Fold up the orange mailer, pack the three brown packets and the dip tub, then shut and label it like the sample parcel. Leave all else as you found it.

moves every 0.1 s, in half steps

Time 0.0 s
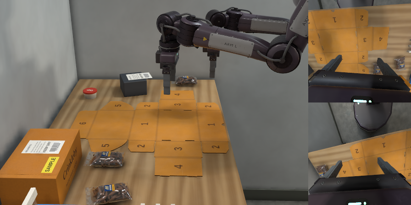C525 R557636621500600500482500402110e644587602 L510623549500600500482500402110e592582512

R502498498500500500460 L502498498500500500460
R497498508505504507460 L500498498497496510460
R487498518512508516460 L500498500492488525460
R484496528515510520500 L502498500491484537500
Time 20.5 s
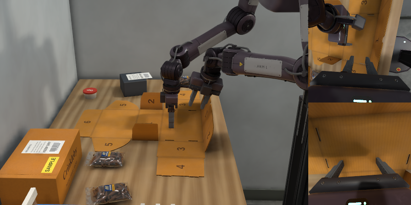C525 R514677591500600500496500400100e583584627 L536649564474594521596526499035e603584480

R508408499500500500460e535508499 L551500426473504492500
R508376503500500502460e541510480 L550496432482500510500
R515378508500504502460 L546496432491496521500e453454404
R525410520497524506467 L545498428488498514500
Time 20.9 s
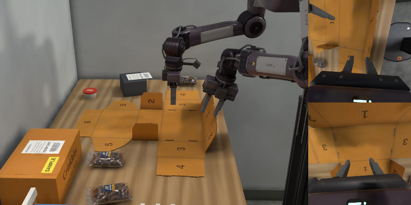C525 R516653592498600499492499400057e593587622 L546649548467594510594533496035e597577464

R540444534495546509500 L544500429481500503500
R552472546490562511500 L530500458486500498500
R561490555488570510500
R565498558488572512500
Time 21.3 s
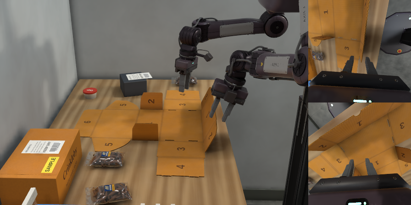C525 R528648602489599495447490416035e614586621 L550649540467594503594533493035e593572457

R565500556488570512500
R565502552488570512500
R565502552488570512500e598444550
R565500554490568513500e592438535
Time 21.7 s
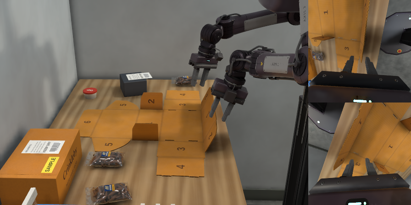C525 R542648613476597496413477456035e638576631 L550649540467594502594533493035e593573457

R565502554490568511500e588438508
R567502554488568510500e583440485
R563502551490564511500e573444470
R542500534495542507500e544464476
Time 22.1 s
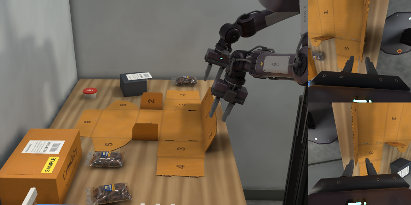C525 R556648625468595502405468504035e656563628 L550649541467594503594533493035e593573457

R516500512
R502500502500502500500
hold
R498504500 L500504500
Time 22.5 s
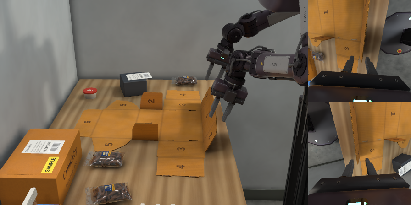C525 R557648625468595503406467507035e658562627 L550649540467594503594533493035e593573457

R490534499499498504500 L492534499499500504500
R482570499501498508500 L484568500501500508500
R476586501501500510500 L480584501501500510500e490518529
R475584503501500510477 L478582501501500510477e488518531
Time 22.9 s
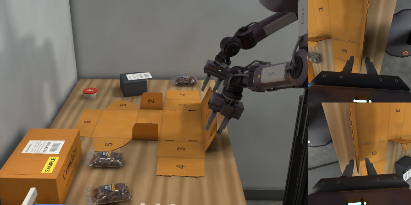C525 R552664625462592503408462506035e653567627 L546664541462592502592538493035e593576462

R482552501504494503500 L482550501497506504500
R488514498507484495473 L490514501493516495474
R486494498513464492500 L486494502487536492500
R480488495519442491500e465506564 L481490505479558493500
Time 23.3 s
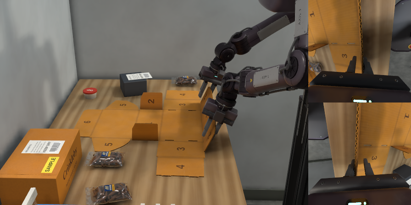C525 R548667625465594502407466484017e646571631 L543667541465594503589534472012e591577464

R475488490527424492500e454500580 L476488511472576496500
R472490486533412497500e446496583 L473488518468588499500
R475492478535404497500e440492580 L476490527465596501497
R480492471535400497500e435490574 L483490532465600501500
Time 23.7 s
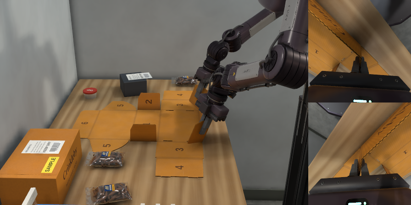C525 R542665622467594503440481422007e635570649 L537665546466594502548519414003e579575465

R484492468535398499500 L491494533465602501506
R493494463535398497500 L497496538465602503500e431488531
R499496462537398497500 L503498539465604503500e430486537
R504500460536398499500 L509500538465602501500e438486542
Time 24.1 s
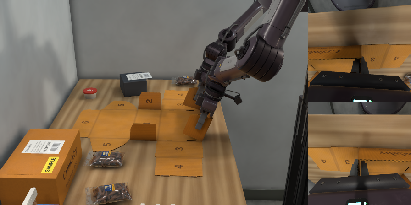C525 R540665614467594503514508401007e620568662 L536665553466594502472492404008e564572472

R511504463535402499500 L515502534465598501500e443486545
R519506466533406499500 L522504529467596501500e449486547
R524506471533408499500 L527506524467592501500e453484548
R525506477531412498500 L529506520470586500500e459484549
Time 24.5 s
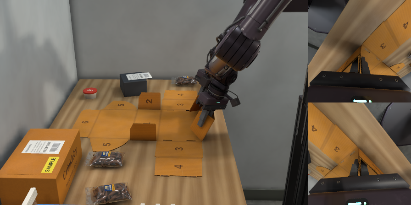C525 R544666608466594503575529440007e608565668 L540666559466594502417471452008e552569482

R518504486520444499500 L519504511482554499500
R509502493506484499500 L510502501496514499497
R498500502486536498500 L497500492514462498500
R484496512470580500500 L484494484531418496500
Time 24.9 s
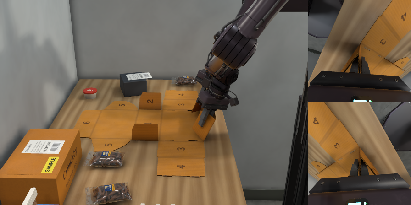C525 R543666608466594503572528436007e606565668 L540666559467594502420473447005e551568484

R481492524464600501500 L477492475537400497500e552520449
R486492526465594501500 L480492471535406499506e547514456
R494496517482554501500 L490496482520446499500
L499498496506484501500
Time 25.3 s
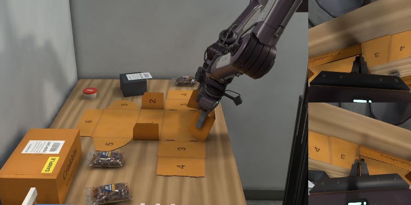C525 R541665613467594503528513405007e616567664 L537665555467594503459488410005e560572475

hold
R500498500500500500500
hold
hold
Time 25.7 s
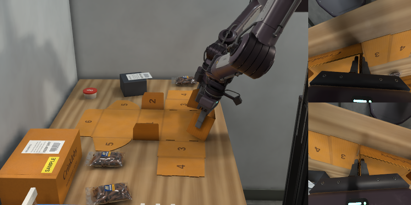C525 R541665613467594503528513405007e616567664 L537665555466594503459488410008e560572475

R504496499498504500500 L503498494502496500500
R504496501494516501518 L501496490506484501517
R504496513481550505500 L501496480518450503500
R507492525470580510500 L504494470530420504500
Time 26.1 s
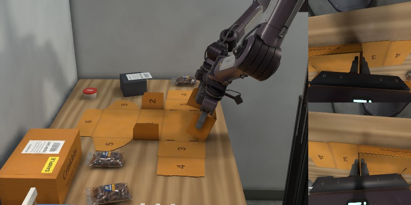C525 R541664615465594502501503400007e620567663 L536664552465594502485497401008e563572472

R517474525474568511500 L514476470527432508500
R528452514484540510500 L525452481517460508500
R533434507495518507500 L532432490507482505500
R527426506500504502540 L528426490504496501540
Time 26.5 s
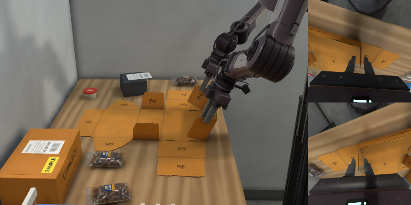C525 R547652618460592503474492404032e630560665 L542652549460592503512509401032e567570464

R496450544501494496540e499454538 L491450460507510495540e531468440
R462480584501488492540e479468535 L452482425512520490540e545456422
R445494603500486486537e466486526 L437496404510524483537e534452430
R445496605501484480500e451502519 L438496398507522481500
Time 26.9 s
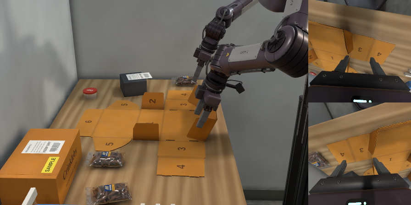C525 R539648636467594500482493402089e627553672 L532647532470594515499515401065e574561450

R451498606500484472500e430514512 L440498399500520474500
R457502607499484465500e409528501 L442502399493518467500
R467530588497486463500e401546484 L453530415489510466500
R479570560495490465500e400554466 L468570437484502471500
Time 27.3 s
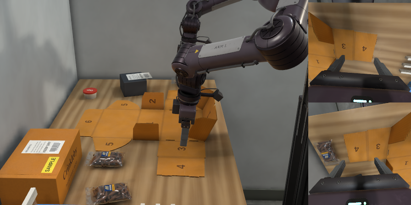C525 R529653658491600495491494401090e609559673 L520652512494599511492510401090e568556448

R494566531497492475500 L485566464487500480500
R501528510499496490500 L496528485
L505504495
hold
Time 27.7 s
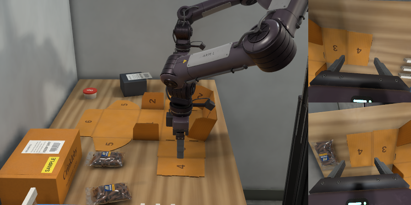C525 R529659660499600494493494400090e600564669 L518659509501600507493507400090e564559453

hold
hold
hold
R498502500 L498500502
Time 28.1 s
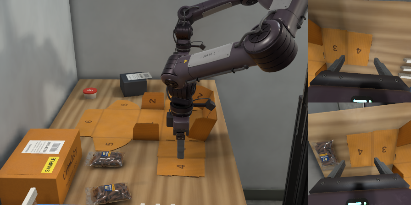C525 R529659661499600494493494400090e600564669 L518659509500600506493506400090e564559453

hold
hold
R504504499 L502506498
R508536499 L504540499
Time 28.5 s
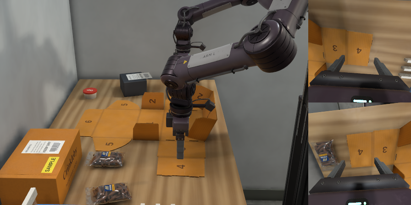C525 R529661661499600494493494400090e600564669 L518661510500600507493507400090e564559454

R512570498500502498500 L506572499498502500500
R510574497 L505574497
R506558499 L504560499
R506540499 L502542498
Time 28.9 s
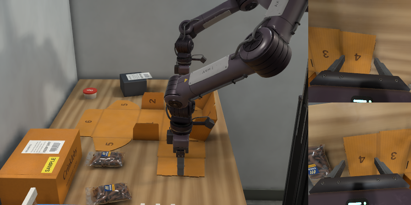C525 R531676660500600494492494401090e597568664 L518676509501600505492505400090e564565460

R505526497 L504526501
R503512492 L503512506
R500502484 L504504513
R501502482 L504502515
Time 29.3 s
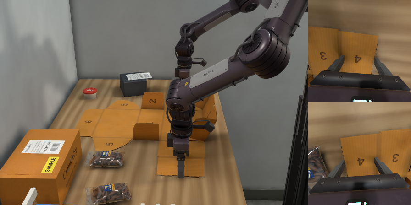C525 R531678659500600495492495400091e596570663 L519678510500600504492504400091e563566462

R500498486 L504500517
R502494488 L502494512
R501488490 L504488513
R502478488 L504478513
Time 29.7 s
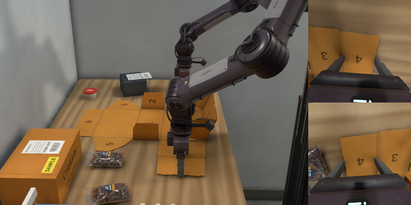C525 R531677659500600496492496400091e597570663 L519677511500600504492504400092e563566462

R502468484 L504468515
R501454478494500501500 L503452523508500499500
R501442468490500501500 L503438533512500500500e497482481
R499432453482498501500 L503430547518500501500
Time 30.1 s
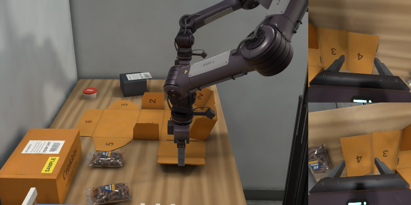C525 R530666656500600493491493401092e599567666 L519666513500600507493507401092e564563458

R498434445475498503500 L504432555522502499500
R500460456 L504458545520502499500
L502488527
R502502486
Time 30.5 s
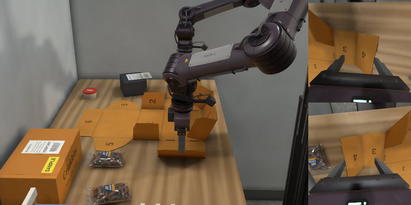C525 R530658651499599486492486401091e601566667 L519658518501599514493514401092e564561456

L502502514
hold
hold
R499476464487500506476 L504474541513500506475
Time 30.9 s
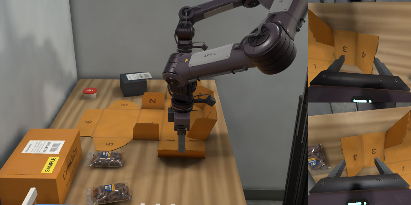C525 R530657650499599486492485401091e601566667 L520658519501599514493514401092e564561456

R497446435482502514460 L507444568519498511460
R497428423483504520460 L507426580520496519460
R499420423488506525460 L507420578517494525460
R498428413490506527460 L510428584515494524460
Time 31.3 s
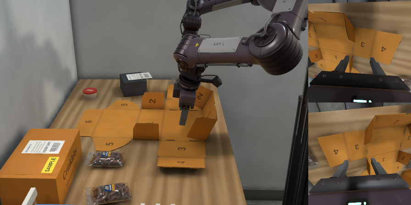C525 R528642634482596477492475404063e611564669 L521642537485595526493525403057e567561453

R498446403490506525460 L509446594513494522465e496516518
R495468394491506523500 L508470602511494522500e491526533
R493486392491506521500 L505488606511494520500
R493500394494506517500 L508500604510494518500
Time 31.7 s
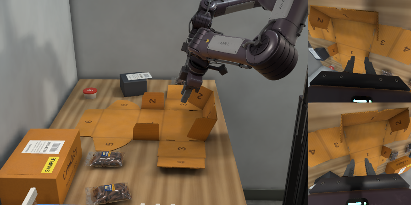C525 R527636611466590472492468406030e620567663 L523636559470590533493532406030e567566459

R496506413496504516500 L508504586506496515500
R503490478 L505490519503498508500
R509474554 L498474445e509470453
R509476610504500501500 L494478386498500502500e522442416
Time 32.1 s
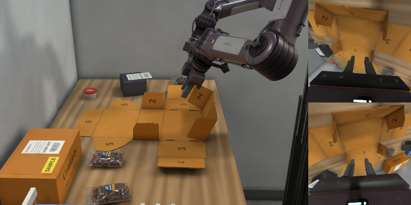C525 R527633612461587472493466406030e624567661 L523633559465587534493533406030e567567460

R510492643508500499500 L492494354492500501500e533428406
R513522653516500498500 L492522343484500500500e535432420
R512540645522500499500 L492542354478500501500e532444444
R508510602516500500500 L496512398484500502500
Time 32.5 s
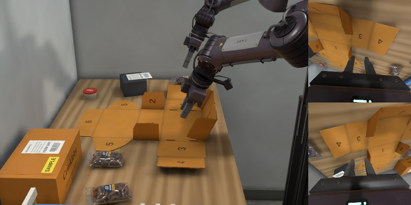C525 R530638643461591483492478403030e628555671 L520638526464591522493521403030e575553443

R505472553 L497472447
R503472519 L499470480
R502488502
hold
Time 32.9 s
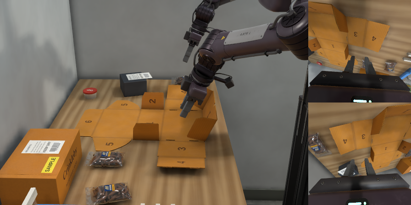C525 R530633648461591484492479402030e629552673 L520633522464591522493520402030e576547439

hold
hold
hold
R504498499 L504498499
R506498499 L506498499
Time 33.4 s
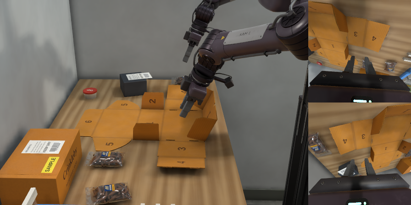C525 R530633648461591484492479402030e629552673 L520633522464591521493520402030e576547439

L506498499
hold
hold
R500538526501498482540 L498540473499510482540
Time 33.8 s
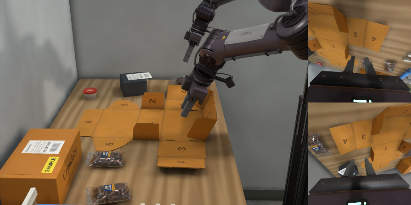C525 R530633647461591484492479402030e629551673 L520633522464591521493520402030e577547439

R501578553503494462540 L493580449497518463540
R495588562502492456540e387544496 L490592444496516455540
R496586554502492458540e390552476 L493588449494510455540
R502588531500494470540 L499592464494502469540
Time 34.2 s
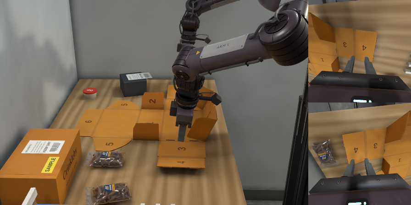C525 R530652659491598483492483402030e607560672 L518652511496598521488520403037e568553446

R506594513500496484540 L505598480494494485540
R510586503501498494540 L509588491495492495539e484536542
R506568501500500500533 L508570497e487526535
R501538490 L503540506
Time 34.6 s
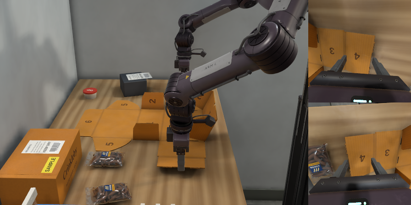C525 R531671661499598482492482402077e596567666 L519671509502598518493518402087e564561455

R497512479 L501514518
R497492479 L499492518
R500478484 L502476514
R502464484 L502462514
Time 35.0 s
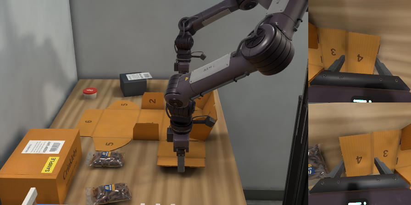C525 R530671658499598483492483402091e597567665 L519671512502598517493517402090e564562457

R501454476 L503454521
R501450466 L504450531
R500450458500500500500 L505450539
R501466468 L502466531
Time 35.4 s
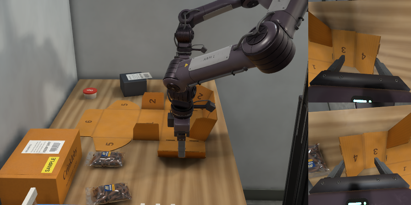C525 R530660651499599483492483402091e600566667 L519661519502599517493517402090e563560455

L502486514
L502498502
hold
R503496496500500500476 L502498500502500500477
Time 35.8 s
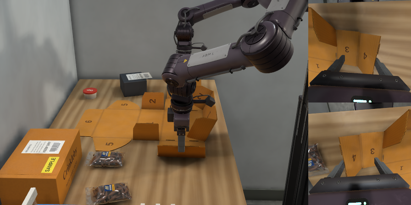C525 R529659650499599483492483402091e600566667 L519659521502598517493517402090e563560456

R501476478495500505500 L503476521505500505500
R502448454490502513460 L504446543511500510460
R503428436489504519460 L505426561514496518460
R502420426491506523460 L508420570513494524460e510490483
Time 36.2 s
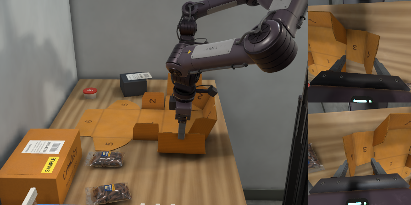C525 R529649641490597478492477403061e607564669 L520649529494597524492523403076e565559453

R498428415490506525469 L511428582511494524460
R495444406491506523500 L507444592511494522468
R492466396491508523500 L508468602511494520500
R493486390493508523500 L507486608511494520500
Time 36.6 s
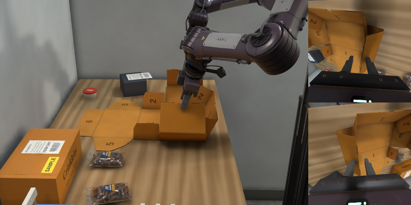C525 R528637621472592474492470405030e617565666 L522637549476592531492530405032e565562456

R495500394493506519500 L508500604510494518500e491536549
R496506402494504515500 L509506594508494515500e485530550
R499494462497502510500 L503494533
R506476541 L498476457
